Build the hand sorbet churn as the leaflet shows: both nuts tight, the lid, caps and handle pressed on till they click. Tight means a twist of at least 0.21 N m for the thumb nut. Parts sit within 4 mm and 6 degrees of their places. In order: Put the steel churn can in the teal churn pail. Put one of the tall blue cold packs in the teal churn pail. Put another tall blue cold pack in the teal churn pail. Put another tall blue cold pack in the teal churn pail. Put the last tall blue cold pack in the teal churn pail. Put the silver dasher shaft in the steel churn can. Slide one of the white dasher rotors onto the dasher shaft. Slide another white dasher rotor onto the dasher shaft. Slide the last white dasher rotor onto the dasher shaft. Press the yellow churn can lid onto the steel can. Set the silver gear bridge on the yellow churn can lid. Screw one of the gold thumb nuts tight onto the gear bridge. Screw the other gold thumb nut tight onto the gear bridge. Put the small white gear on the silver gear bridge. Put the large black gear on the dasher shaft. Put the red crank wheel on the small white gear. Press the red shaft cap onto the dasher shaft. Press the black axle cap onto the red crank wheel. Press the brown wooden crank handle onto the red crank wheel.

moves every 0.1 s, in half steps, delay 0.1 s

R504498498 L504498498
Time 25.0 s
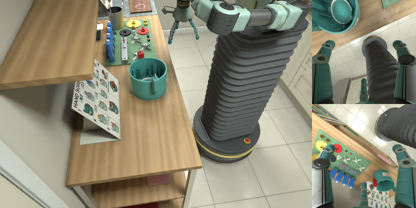C550 R527637595500600500524500403142t500418647i571541647m429541647e578574644 L528660497500600500476500597143t500582647i571459647m429459647e559605434

R504502498 L504502498
R504514498e495516497 L504516498e499520502
R503532500e495534497 L503534500e499538502
R503552500e494552498 L503554500e499556502
R503560500e494558498 L501560498e499560502
R504556498e494556498 L501556498e499558502
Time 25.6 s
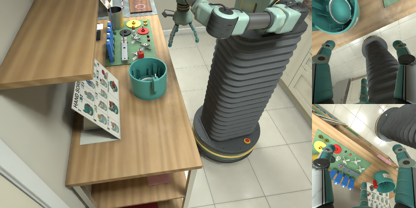C550 R527642595500600500524500403142t500418647i571541647m429541647e578579644 L528665497500600500476500597143t500582647i571459647m429459647e559610434

R504550498e495552497 L504550498e499554502
R504544498e495550497 L504546498e499552502
R504534498e497544493 L504536498e500544503
R504518498e497528493
hold
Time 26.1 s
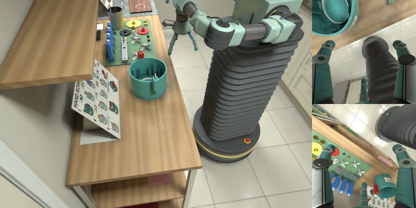C550 R527655595500600500524500403142t500418647i571541647m429541647e578592644 L528678497500600500476500597143t500582647i571459647m429459647e559623434

hold
hold
hold
hold
hold
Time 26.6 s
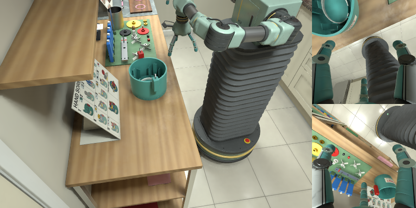C550 R527655595500600500524500403142t500418647i571541647m429541647e578592644 L528678497500600500476500597143t500582647i571459647m429459647e559623434

hold
hold
L504498498
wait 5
B500500501
B502497507
B507491519
B513484533
B518478547
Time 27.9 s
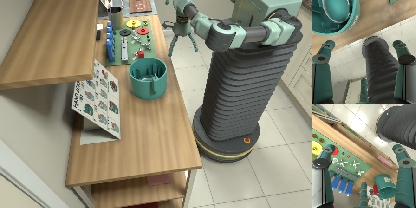C550 R524654592500600500528500404142t500418647i571541647m429541647e569592644 L528677495500600500472500596143t500582647i571459647m429459647e560623433

B522473558
B525469568
B528466575
B530464579
B531464579
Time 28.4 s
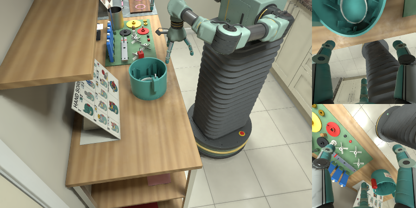C550 R494655576500600500548500412142t500418647i571541647m429541647e525592635 L520678482500600500451500587143t500582647i571459647m429459647e567623428

B530465578
B528467573
B525470566
R507496500 B521475556
B516480545
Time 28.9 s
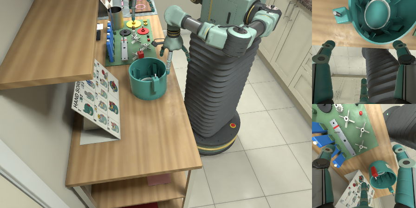C550 R467655549500600500569500428142t500418647i571541647m429541647e484592615 L516678465500600500431500572143t500582647i571459647m429459647e576623425

B511486531
B506492517
hold
hold
hold
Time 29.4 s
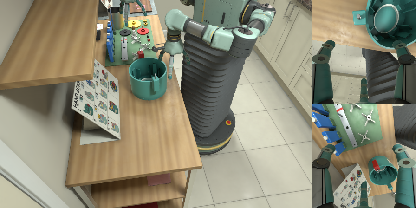C550 R461655539500600500575500433142t500418647i571541647m429541647e475592609 L517678459500600500425500566143t500582647i571459647m429459647e578623424

hold
R498500499
hold
hold
hold
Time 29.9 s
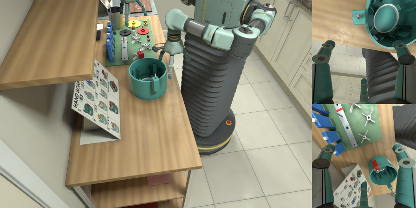C550 R461655540500600500575500433142t500418647i571541647m429541647e475592609 L517678460500600500425500566143t500582647i571459647m429459647e578623424

R505498503t500501500i499500500m501500500
R500504517t500509500i492496500m508496500 L507496500
R494514533503498500500t500507501i494497502m506497502 L511496498
R487524557t500516504i478487505m522487505 L521492495
R482530575506498499500t500502499i498498499m502498499 L529488493
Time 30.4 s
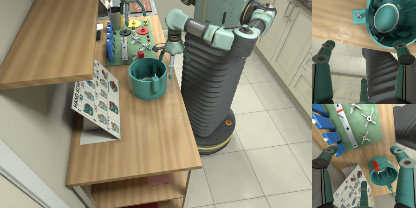C550 R460657543500600500575500434133t500426647i564538648m436538648e475595613 L518678459500600500425500566143t500582647i571459647m429459647e579623424

R478534597506498499500t500499498i502501497m498501497 L543484491
R475536609507496500500t500496497i506504496m494504496 L552482488
R473536618t500504501i494497501m506497501 L563480483
R474534621504496501500t500501500i500500499m500500499 L568478479
R472528624504496501500 L577476478
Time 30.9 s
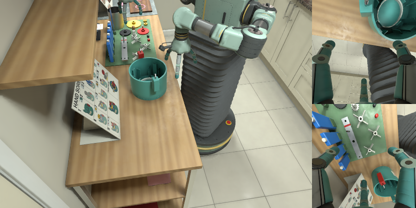C550 R455664562501600503576501435124t500429647i560535647m440535647e479606627 L526675457500600500425500567143t500582647i571459647m429459647e586621420

R472526627504496501500i504502499m496502499 L585472476
R470522630504496501500 L593470475
R470522633 L598468471
R469520632 L604468470
R469518632502498501500 L607466470
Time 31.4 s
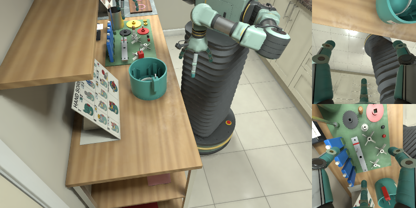C550 R446671592501600505578502438126t500429647i561536647m439536647e495607642 L546669452500600500425500566143t500582647i571459647m429459647e607618414

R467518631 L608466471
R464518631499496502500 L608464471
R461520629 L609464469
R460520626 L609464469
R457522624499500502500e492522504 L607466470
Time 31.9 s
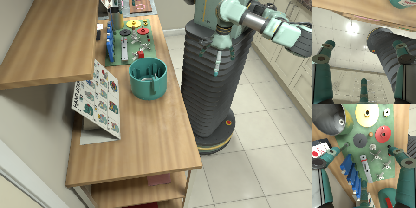C550 R438676620501600503579501439126t500429647i561536647m439536647e501606646 L569662446500600500425500566143t500582647i571459647m429459647e633615413

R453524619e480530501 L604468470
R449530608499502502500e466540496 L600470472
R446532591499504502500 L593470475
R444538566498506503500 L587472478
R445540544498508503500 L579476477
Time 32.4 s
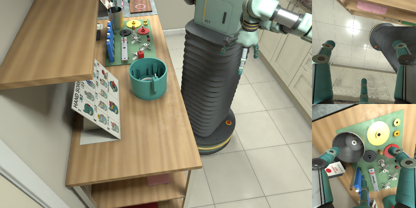C550 R426683643501600501579500438126t500429647i561536647m439536647e494614645 L591655440500600500425500566143t500582647i571459647m429459647e657615418

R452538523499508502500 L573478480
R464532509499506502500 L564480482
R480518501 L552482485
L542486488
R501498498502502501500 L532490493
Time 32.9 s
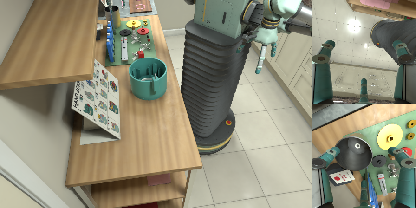C550 R417690647500600500576500435126t500429647i561536647m439536647e486621641 L604651436500600500425500567143t500582647i571459647m429459647e670618423

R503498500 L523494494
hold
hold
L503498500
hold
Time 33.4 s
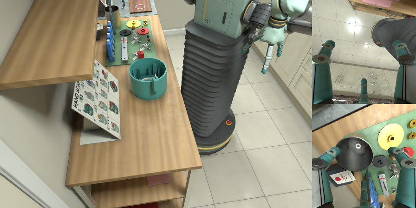C550 R417690647500600500575500434126t500429647i561536647m439536647e486621641 L608650435500600500425500566143t500582647i571459647m429459647e672618424

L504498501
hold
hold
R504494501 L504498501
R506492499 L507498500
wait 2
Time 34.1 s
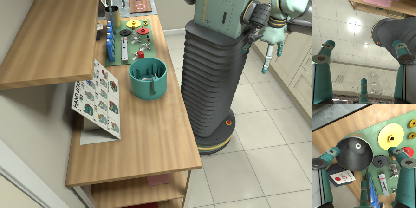C550 R417690647500600500575500434126t500429647i561536647m439536647e487621641 L608650435500600500425500566143t500582647i571459647m429459647e672618424

R504496501 L504498501
hold
hold
R499494502500494500500
R494492505500488500500
R487492508500480503500
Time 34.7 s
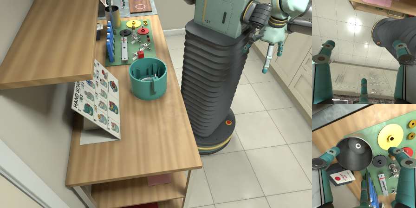C550 R417689648500600500577500437126t500429647i561536647m439536647e486621641 L608650435500600500425500566143t500582647i571459647m429459647e672618424

R482494512500474503500
R478498514502468501500
R477504516500466500500
R479514512500470497500
R485524511498476499500
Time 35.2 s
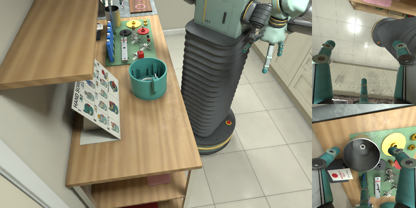C550 R411690650499600500589501455126t500429647i561536647m439536647e481625637 L608650435500600500425500566143t500582647i571459647m429459647e672618424

R494542505498484499500
R500558503 L504498501
R504566501500498500500
R504562501
R503548500
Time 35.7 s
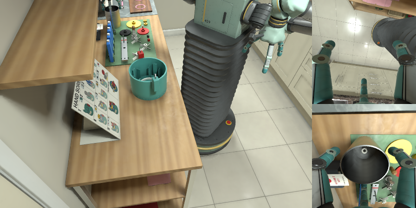C550 R410702651500600499592499462126t500429647i561536647m439536647e478632634 L608650435500600500425500566143t500582647i571459647m429459647e672618425

R503534500
R502518501
hold
hold
Rt500506500i497498500m503498500
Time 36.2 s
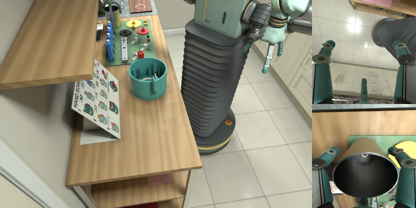C550 R410708651500600499592500461126t500429647i561536647m439536647e477634634 L608650435500600500425500566143t500582647i571459647m429459647e672618425

Rt500513500i490494500m510494500
Ri490494500m510494500
Ri491495500m509495500
Rt500503500i501500500m504498500
Rt500497500i499499500m501499500
Rt500507501i480488499m519489499
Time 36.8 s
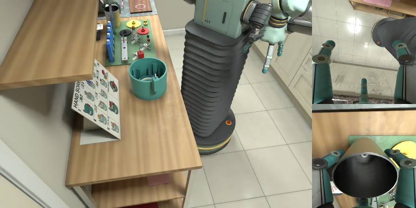C550 R410708651500600500592500461105t500441647i554531647m448530647e477634634 L608650435500600500425500566143t500582647i571459647m429459647e672618425

Rt500523499i461478493m537478493
Rt500535495i450472485m549472484
Rm548474485
Rt500532495i453475487m546477486
Rt500529496i457476489m543478488
Rt500524498i461479492m539481491
Rt500520499i466481494m534483494
Rt500516500i470484496m530485496
Rt500514500i472485497m527487497
Rt500513500i474487498m526488497
R503496500t500514500
Rt500516500i472485497m528487497
Rt500517499i470484496m530486495
Rt500519499i468483495m531485495
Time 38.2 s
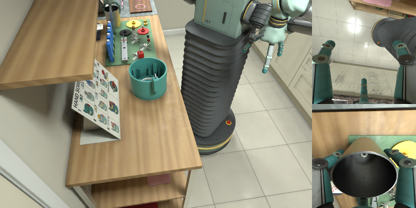C550 R410707651500600500592500461101t500441647i552529647m450528647e477634634 L608650435500600500425500566143t500582647i571459647m429459647e672618425

hold
Re502510504
hold
hold
R504496501e502512504
Re502514504
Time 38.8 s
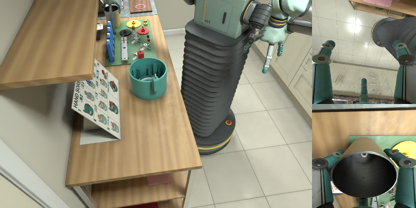C550 R410708651500600500592500461101t500441647i552529647m450528647e477635634 L608650435500600500425500566143t500582647i571459647m429459647e672618425

hold
Rt500518499i468484496m530486495
Re500512500 Le500498497
hold
hold
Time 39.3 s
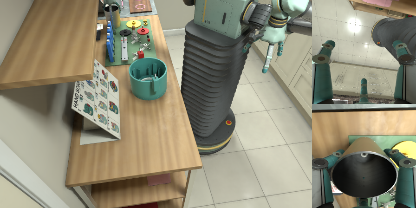C550 R410707651500600500592500461101t500441647i552529647m450528647e478637635 L608650435500600500425500566143t500582647i571459647m429459647e672618424

R504480498e500514500 Le497500498
R505462496
R514442490498498499500
R528428481501496498500
R549424461501492498500
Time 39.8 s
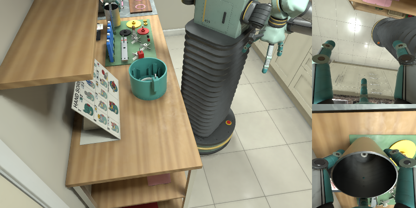C550 R411702650501600499592499462101t500441647i552529647m450528647e481637638 L608650435500600500425500566143t500582647i571459647m429459647e672619424

R567422442503490500500
R580428424503486500500
R586434412504484498500
R583440402502484497500e550482530
R580446393502484497500
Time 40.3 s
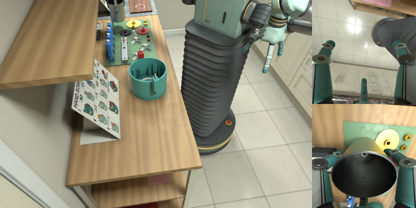C550 R424688639501600502595500469101t500442647i552529647m450528647e493632648 L609650435500600500425500566143t500582647i571459647m429459647e672619424

R572450387501484498500
R567454381501482498500
R563456378500482497500e482498490
R558458375500482497500
R554458374500484497500
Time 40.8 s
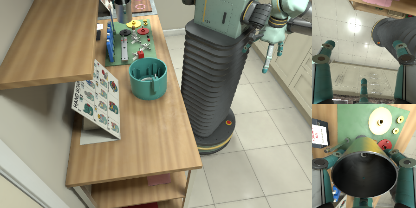C550 R441677612501600505599500483101t500442647i552529647m450528647e496630650 L608650435500600500425500566143t500582647i571459647m429459647e672618424

R551462372501484498500
R549462371501484498500
R547464370501482498500
R546464371500482497500e410530422
R546466376498484499500
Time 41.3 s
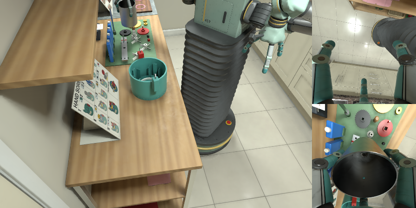C550 R452670585501600507600499495101t500442647i552529647m450528647e481631638 L608650435500600500425500566143t500582647i571459647m429459647e672618424

R536472403498488499500
R525480432498492499500
R517486458498494499500
R514488466500494500500
R515488469
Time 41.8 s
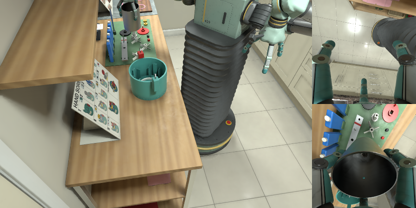C550 R458665567501600506600499503101t500442647i552529647m450528647e470637625 L608650435500600500425500566143t500582647i571459647m429459647e672619424

R513486468500496500500
R515486464500496500500
R519484445500492500500
R529478413500488500500
R536470386500484500500e447464387
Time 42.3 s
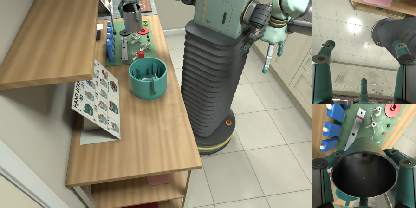C550 R461663558501600506600499508101t500442647i552529647m450528647e464635615 L608650435500600500425500566143t500582647i571459647m429459647e672619424

R541466372500482500500e449458374
R541464368498482499500e460448372
R543466369498482499500i468485495m531487495e470448369
R542470371497484500500e480448371
R542474371496484499500e490448371
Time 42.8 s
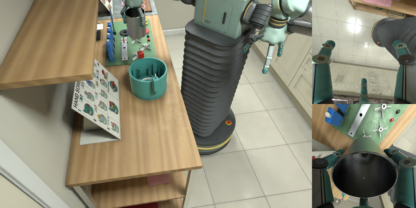C550 R469657530500600507598498521101t500442647i552529647m450528647e456624587 L608650435500600500425500566143t500582647i571459647m429459647e672619424

R540480369496482499500
R539486368496482499500
R537496370496482499500
R535510370494482498500
R531528380494482498500
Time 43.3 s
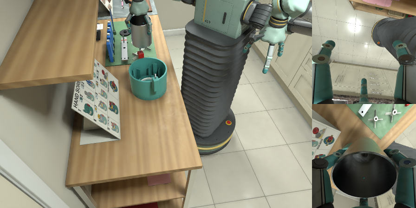C550 R478655501500600505594499533101t500442647i552529647m450528647e457618559 L609650435500600500425500566143t500582647i571459647m429459647e672619424

R527548392494482498500
R521564414493484500500
R514570434493486500500
R508564454
R505552472496494499500
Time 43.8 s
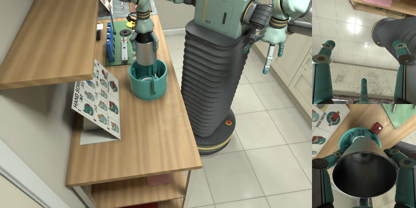C550 R484667480501600501589499545101t500442647i552529647m450528647e459627542 L609650435500600500425500566143t500582647i571459647m429459647e672619424

R502532487
R501514496
hold
hold
hold
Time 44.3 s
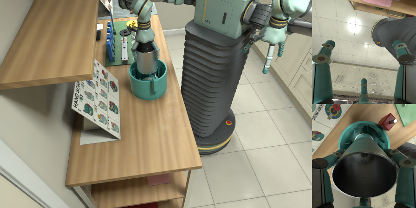C550 R484673476501600499589499546101t500442647i552529647m450528647e459630541 L609650435500600500425500566143t500582647i571459647m429459647e672619424

hold
hold
R498496506
R497498508
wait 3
R502510501
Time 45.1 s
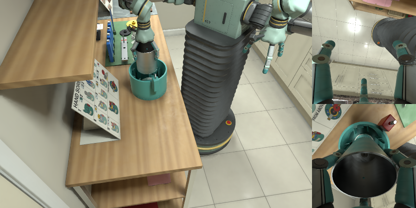C550 R484673477501600499589499546101t500442647i552529647m450528647e459631542 L609650435500600500425500566143t500582647i571459647m429459647e672619424

R503528500
R504544501
R503552502
R500554503
R500556503
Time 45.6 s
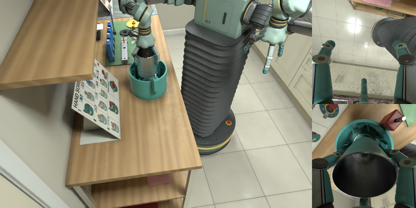C550 R484681476501600500589499546101t500442647i552529647m450528647e459635541 L609650435500600500425500566143t500582647i571459647m429459647e672619424

R500560503e501550498
R502566504
R500566503
R500560503
R500548503
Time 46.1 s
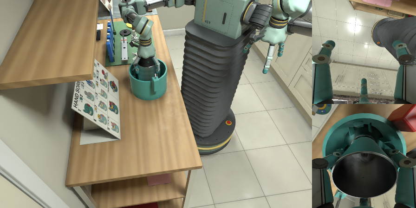C550 R484697476501600500589499546101t500442647i552529647m450528647e459648542 L609650435500600500425500566143t500582647i571459647m429459647e672619424

R499536504
R499526504
R500524503
R500522503
R500520503
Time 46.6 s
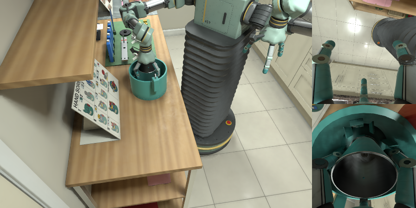C550 R484705476501600499589499546101t500442647i552529647m450528647e459653543 L609650435500600500425500566143t500582647i571459647m429459647e672619424

R500512503
hold
hold
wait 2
Rt500509500i484492500m516493499
R499498504t500499500i500500501m500500501
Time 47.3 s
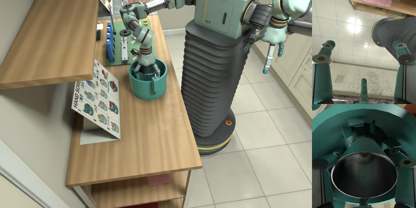C550 R484706476501600500589500546104t500440647i554530647m448529647e459653543 L609650435500600500425500566143t500582647i571459647m429459647e672619424

Rt500498500i501501500m499501500
Rt500497500i502501500m498501500
R500498503t500497500i503501500m498502500
R500494503t500494500i505503500m495503500
R500480503i503502500m495503500
R500464503i501502500m497502500
R500442503
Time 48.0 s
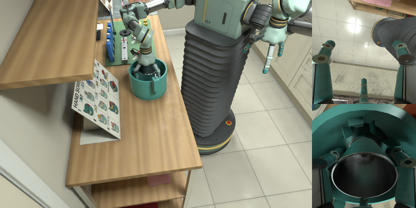C550 R484705476501600499589500546116t500434647i558532647m443532647e459652543 L609650435500600500425500566143t500582647i571459647m429459647e672619424

R500426503502500501500
R498418510502502501500
R494420523503504500500t500505500i497498500m503499500
R487428547501512498500t500513500i490494500m510495500
R475432568501516498500
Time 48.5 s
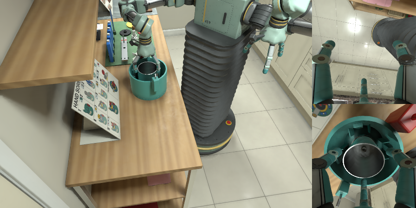C550 R483690478500600500589499545112t500436647i556532647m444532647e458641544 L609650435500600500425500566143t500582647i571459647m429459647e672619424

R460438592501522498500i490495500m509495500
R444444605504524498500t500503500i490494500m510495500
R427456610504522498500t500503499i490494499m510494499
R417466608503520500500t500505499i490494495m510494496
R408478604500516500500t500507500i490494490m510494491
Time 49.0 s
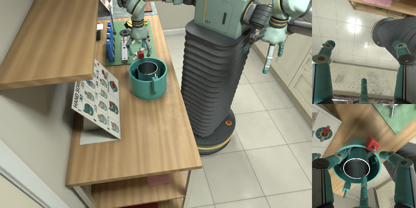C550 R472678498502600502595498530080t500448647i540523646m460523646e454634566 L609650435500600500425500566143t500582647i571459647m429459647e672619424

R403486600500516500500t500511495i489494487m511493487
R398496597500514500500t500512492i490494491m510494490
R396502596499512502500t500511489i490495495m509495494
R394508592499510502500t500513490i492496498m508496498
R395514590500508503500i495497499m505497499
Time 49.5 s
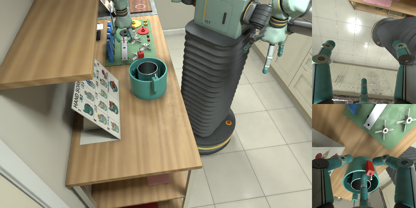C550 R450677519502600501598498520044t500465637i523514633m476514633e455633589 L609650435500600500425500566143t500582647i571459647m429459647e672619424

R396520586500508503500t500507497m503498500
R400526584500508503500t500505499i499499500
R412532573t500496502i497498499m503498499
R428534562499504502500t500505497i489494494m511494494
R447530544t500504498i497498498m503498498
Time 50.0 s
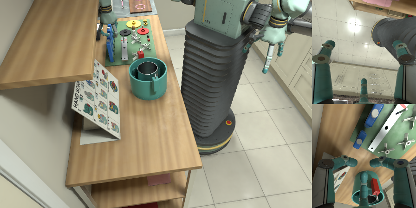C550 R428682536502600500599498514031t500472633i519511632m481511632e457635599 L608650435500600500425500566143t500582647i571459647m429459647e672619424

R463524532498504503500t500510496i493496496m507496496
R481512516500502503500t500500502i506504504m494504504
R494504508
Rt500497502
hold
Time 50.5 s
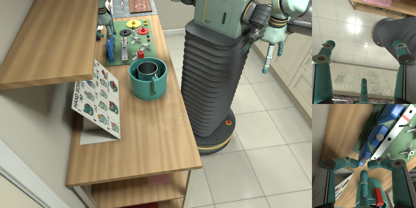C550 R421687541501600500599499513027t500477632i518511632m482511632e458637601 L608650435500600500425500566143t500582647i571459647m429459647e672619424

hold
Ri501500500m499500500
hold
R503496500
R504496498
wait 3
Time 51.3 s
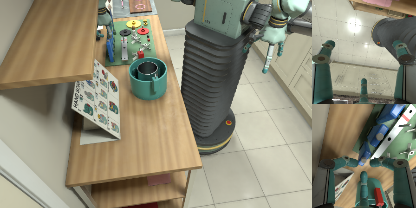C550 R421687541501600500599499513030t500477632i520512633m480511633e458636600 L608650435500600500425500566143t500582647i571459647m429459647e672619424

R504510498499500502500
R503524495
R505536496
R502538497
R503534500
